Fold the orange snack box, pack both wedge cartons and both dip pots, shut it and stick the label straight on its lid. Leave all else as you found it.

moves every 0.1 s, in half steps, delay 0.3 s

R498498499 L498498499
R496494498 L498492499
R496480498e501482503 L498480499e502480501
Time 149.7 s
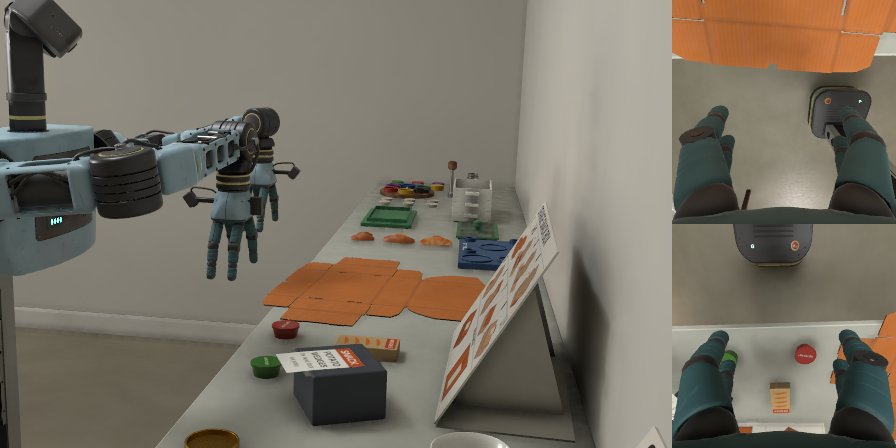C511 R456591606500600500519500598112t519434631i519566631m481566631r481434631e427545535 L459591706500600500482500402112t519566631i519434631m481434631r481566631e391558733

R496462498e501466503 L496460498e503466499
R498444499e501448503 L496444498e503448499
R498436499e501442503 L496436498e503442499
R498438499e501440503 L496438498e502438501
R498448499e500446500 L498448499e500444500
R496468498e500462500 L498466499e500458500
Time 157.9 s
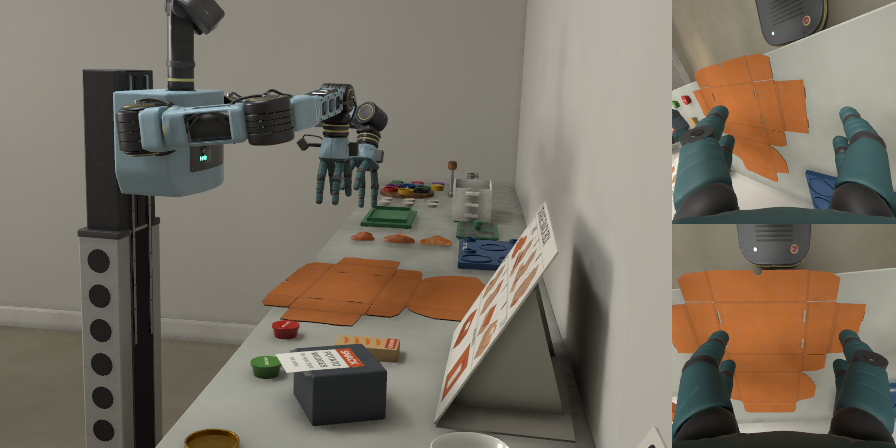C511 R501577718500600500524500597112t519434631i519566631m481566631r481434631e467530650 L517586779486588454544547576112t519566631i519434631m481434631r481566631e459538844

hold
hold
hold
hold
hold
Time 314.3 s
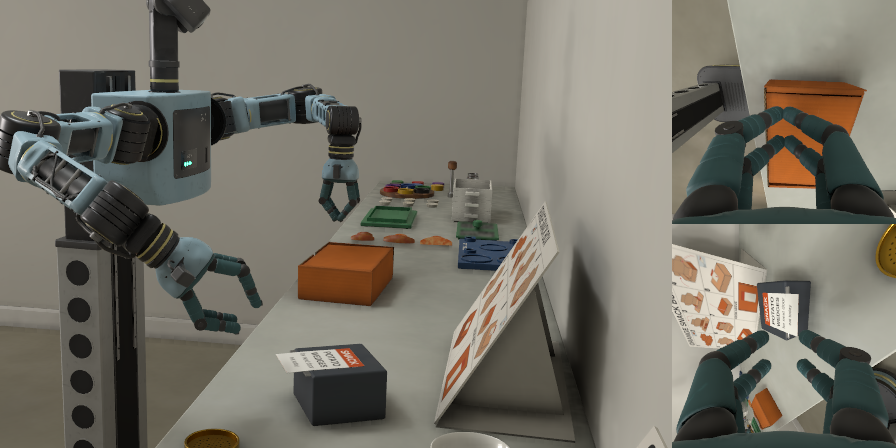C511 R468589530574564520438576484030t518477631i519523631m481523631r481477631e378536575 L504589724499600501598501478000t518506630i519492630m481494630r481507631e480530797

R497550501
R497538501500500496500
R499522502
R499508502
hold
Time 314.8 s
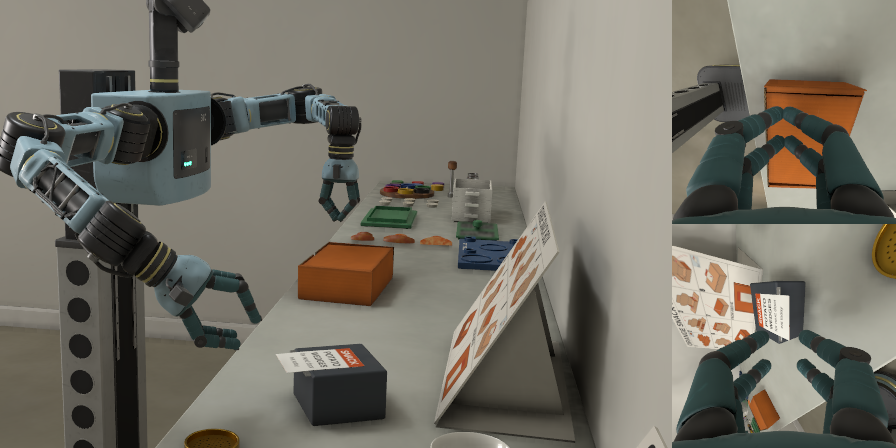C511 R468596529576562520440578484030t518477631i519523631m481523631r481477631e380538574 L504589724499600501598501478000t518506630i519492630m481494630r481508630e480530797

hold
hold
R526520494499498502500
R552540488501496503500
R574550495
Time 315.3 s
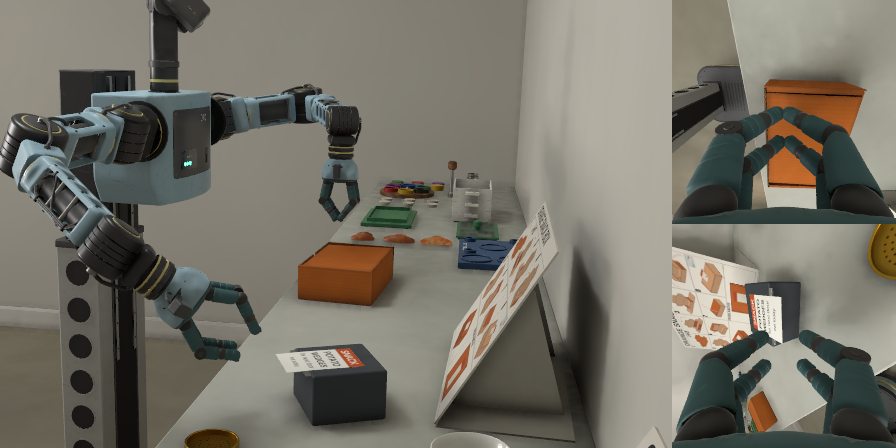C511 R468598529576562520441579484030t518477631i519523631m481523631r481477631e381538574 L504589724499600501598501478000t518506630i519492630m481494630r481507630e480530797

R579542506
R565528515
R546514516498500499500
R526504510
hold
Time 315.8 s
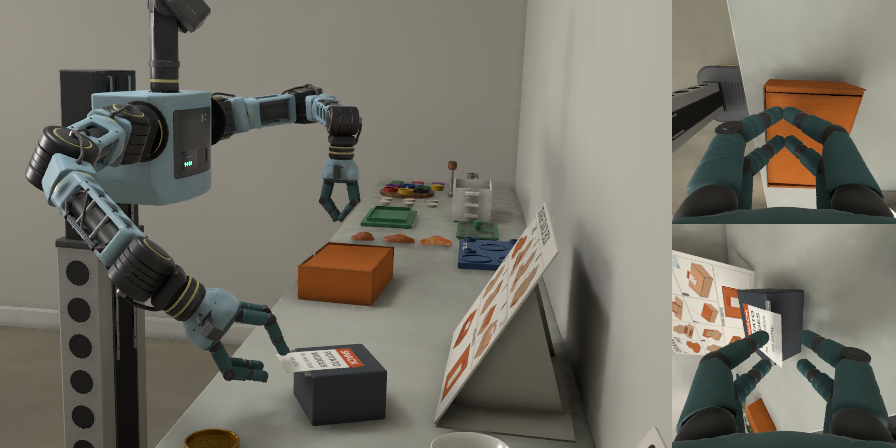C511 R481607529575562522440578484030t518477631i519523631m481523631r481477631e395543572 L504590724499600501598501478000t518506630i519492630m481494630r481507630e480530797

hold
hold
Rt500505500i500495500m500495500r500505500
Lr500496499
Rt500505500i500495500m500495500r500505500
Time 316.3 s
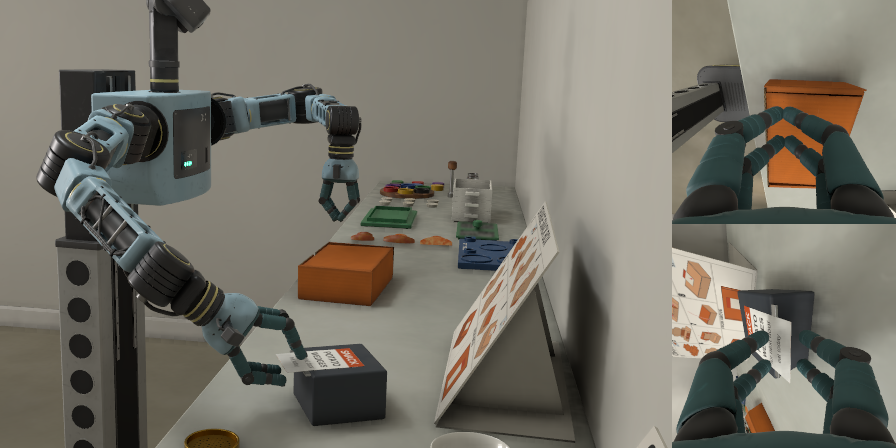C511 R485607530575562522440578483030t518477631i519523631m481523631r481477631e397544572 L504589724499600501598501478000t518506630i519492630m481494630r481507630e480530797

Rt500505500i500495500m500495500r500505500
Rt500505500i500495500m500495500r500505500
Rt500505500i500495500m500495500r500505500
Rt500505500i500495500m500495500r500505500
Rt500505500i500495500m500495500r500505500
Rt500505500i500495500m500495500r500505500
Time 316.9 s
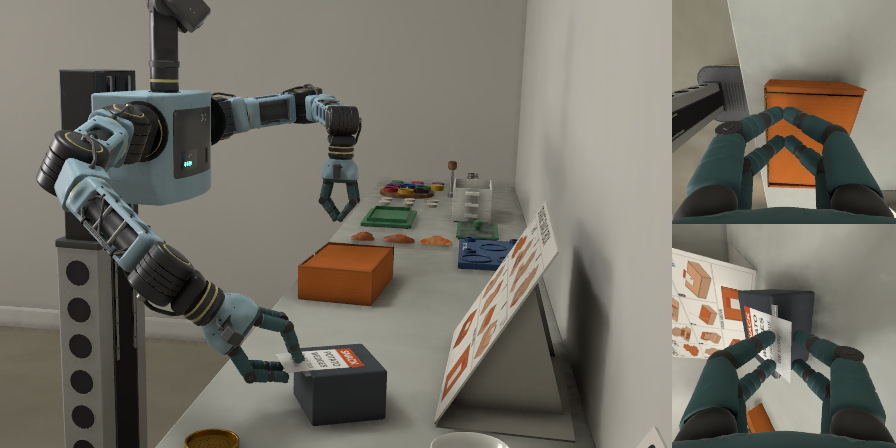C511 R485607530575562522440578483014t518485631i519516631m481515631r481485631e397544572 L504589724499600501598501478000t518506630i519492630m481494630r481507631e480530797

Rt500505500i500495500m500495500r500505500
Rt500505500i500495500m500494500r500505500
Rt500501500i500499500m500496500r500501500
Rt500504498i500494497m500494497r500506497
Rt500507496i500490495m500490494r500510495 Lr500497498
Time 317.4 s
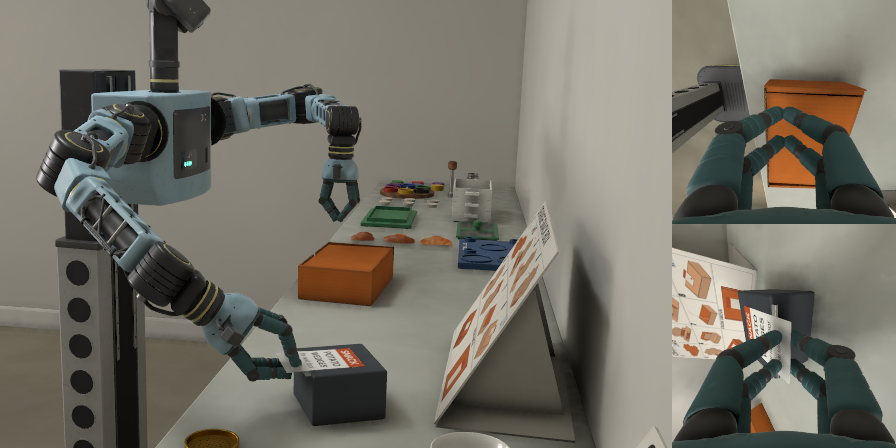C511 R484607530575562522440578483003t518491632i519510631m481510632r481490631e397544572 L504589724499600501598501478000t518506630i519492630m481494630r481507631e480530797

Rt500510495i500487493m500487493r500514493
Ri500489495r500512494
Rm500489495 Li500504499
Rt500508496
hold
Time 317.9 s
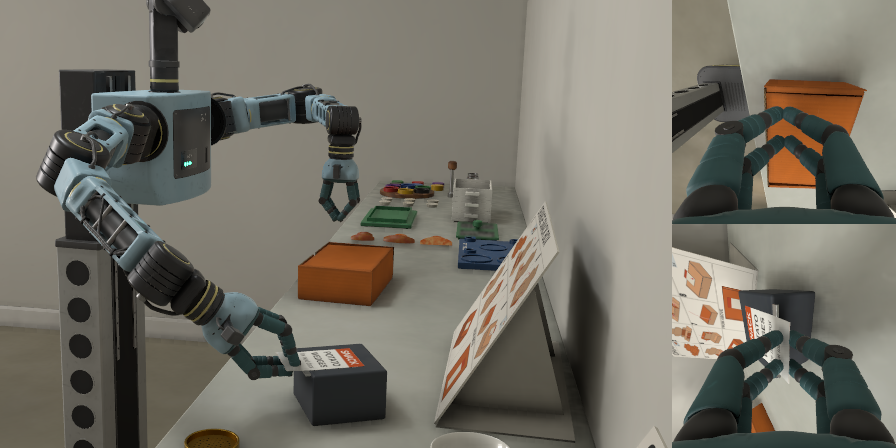C511 R485607530576562522441579483000t518492631i519507630m481507630r481492631e397544572 L504589724499600501598501478000t518506630i519492630m481494630r481507630e480530797

hold
R499488502499500502500
R499476502498500504500
R501458503499500506500
R503444504498500508500
R503426504498500508500
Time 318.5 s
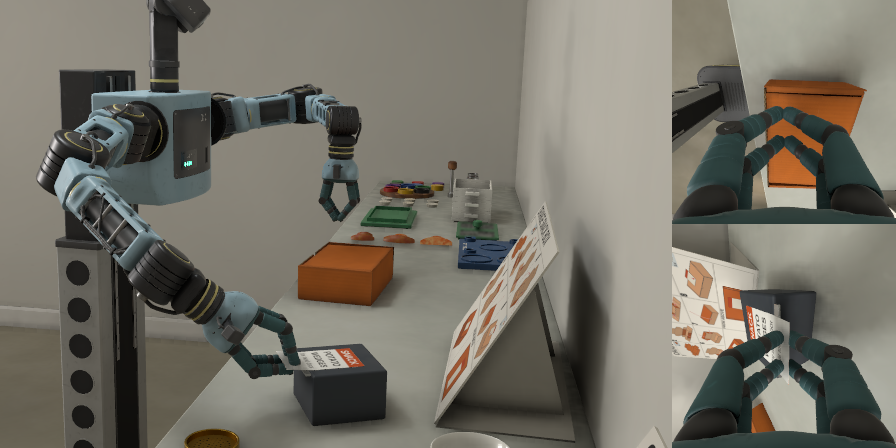C511 R485606530575562522440578483000t518493630i519506630m481506630r481493630e396544572 L504589724499600501598501478000t518506630i519493631m481494630r481507630e480530797

R503412504498500508500
R503396504
R501388507498500504500
R502402533491494500500
R504422564481486497500
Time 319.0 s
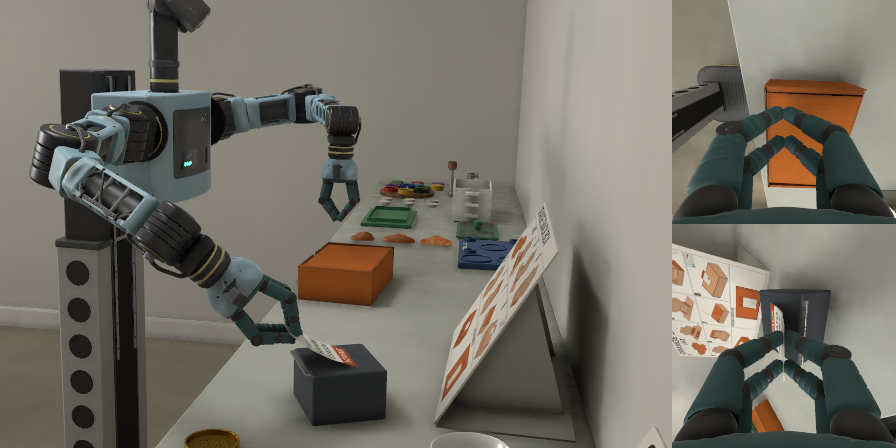C511 R486591530572566521436575482000t518494630i519506630m481505630r481493630e393540572 L504589724499600501598501478000t518506630i519493631m481494630r481507630e480530797

R508440589456464489500
R511448602432442483500
R512458607414426478500 Li500503498
R512468611407420479500i500492496m500492496e458502511
R513478614404418480500e465506510 Le502506501
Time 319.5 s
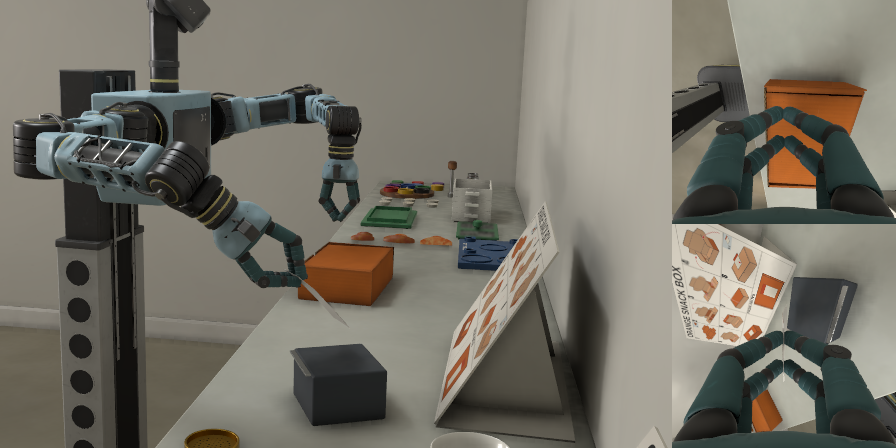C511 R487575542571568518443571458000t518494630i519506630m481505630r481493630e383537573 L504589724499600501598501478000t518506630i519493631m481494630r481507630e480530797

R512484616403418481500
R512490616402416483500
R512496616403416486500
R513498614402418487500
R515498615404418488500
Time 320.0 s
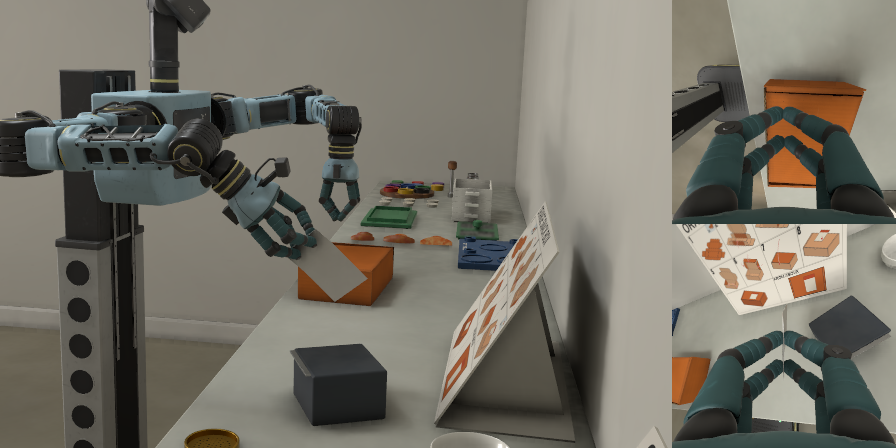C511 R489571564572568512493525403000t518494630i519506630m481505630r481493630e375537576 L504589724499600501598501478000t518505630i519492630m481494630r481507630e480531797

R515498615404418488500
R512500616405418491500
R512498616404418493500
R511500613403418495500 L501500503
R513500614403418495500 L511500506
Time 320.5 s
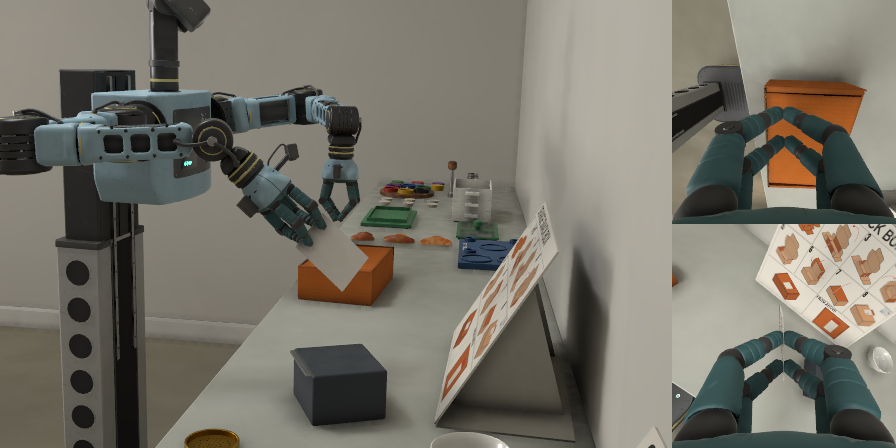C511 R492571587573568507547458423000t518494630i519506630m481505630r481493630e376537575 L504589724499600501598501478000t518505630i519492630m481494630r481507630e480531797

R514500612403418497500 L522500510
R519498611403418497500 L532498513
R527498608404418500500i500493497r500512494 L536498513
R532498609404418500500 L538498514
R533500611403418502500e637500504 L536500513e501496498
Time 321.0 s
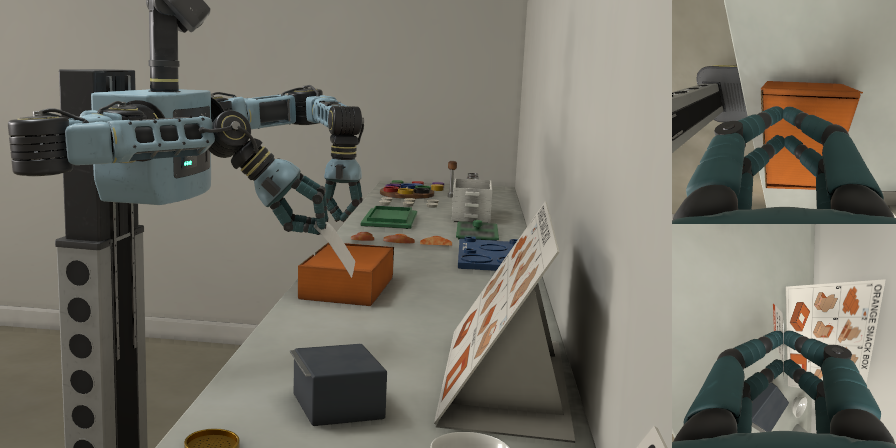C511 R495571610573569501569427502000t518494630i519506630m481505630r481493630e388537573 L507589726499600500598501478000t518505630i519492630m481494630r481507630e480531797

R526498615402418504500e642492516 L536500513499502497500e502496496
R517498619401420505500e646484529 L536498513e503494495
R506498619401420505500e642478541 L536498513
R497498619400420507500e638470552 L536498513
R492498614402418508500e627460565 L536498513
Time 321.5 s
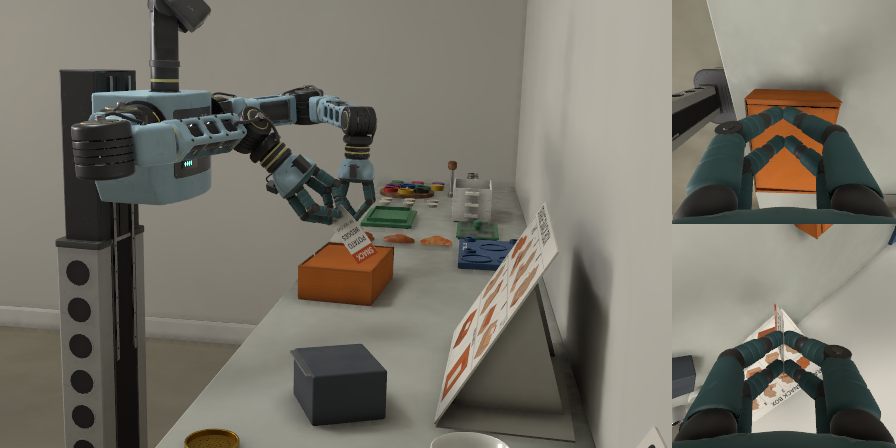C511 R501571633573569496543458580000t518494630i519506630m481505630r481493630e415537574 L515590728500600500597501477000t518505630i519492630m481494630r481507630e480530796

R491500612403418511500 L534500512
R497500610402418513500 L523500508
R503500611403420515500 Li500504499
R507502613402420517500
R509504612404420518500
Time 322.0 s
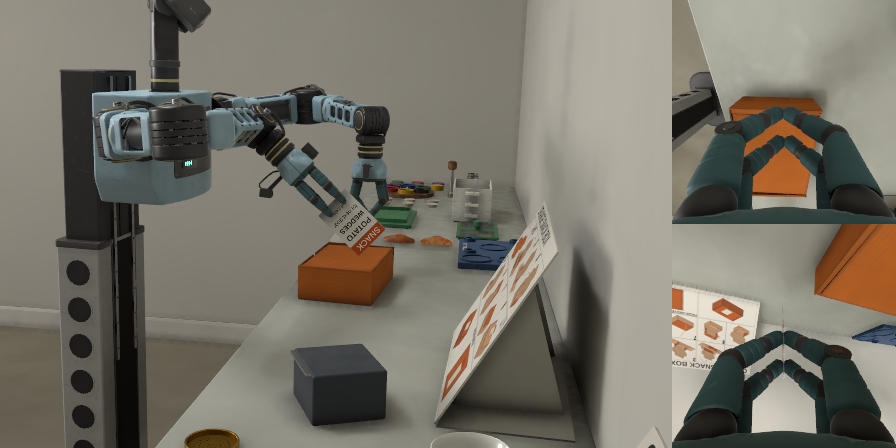C511 R500571654573568491495519598000t518494630i519506630m481505630r481493630e436531584 L522589730500600500597500477000t518505630i519492630m481494630r481507630e481530795

R509510612404420518500 L498498499
R510518610408422518500 L498498499
R510528608431442514500
R510534603458464509500e538496619
R508540598482484504500e530514608
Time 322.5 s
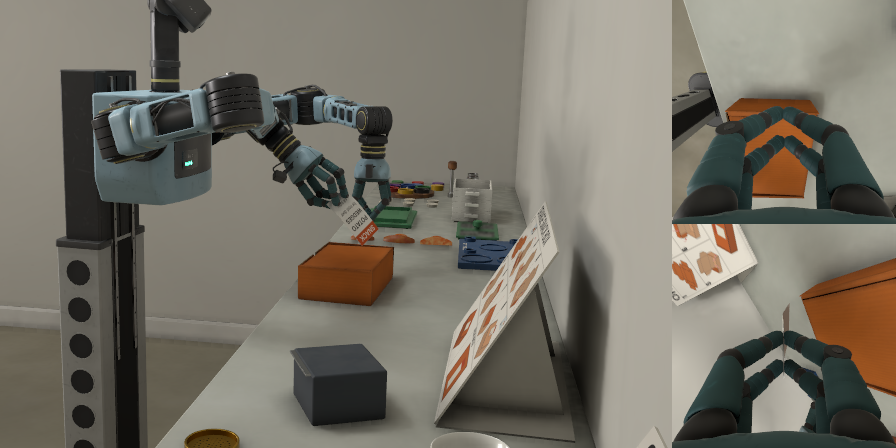C511 R503573679572567484442571539000t518494630i519506630m481505630r481493630e458518613 L523589731500600500597500477000t518506630i519492631m481494630r481507630e481530795

R508540589e523522592
R504532564
R502520538
hold
R498502504
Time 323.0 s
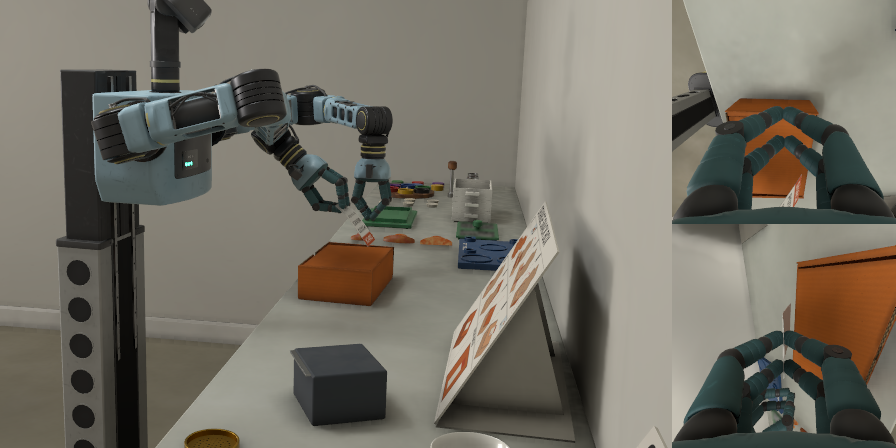C511 R505580698572567482435574515000t518494630i519506630m481505630r481493630e464520636 L523589731500600500597500477000t518506630i519492631m481494630r481507630e481530795

hold
hold
hold
hold
hold
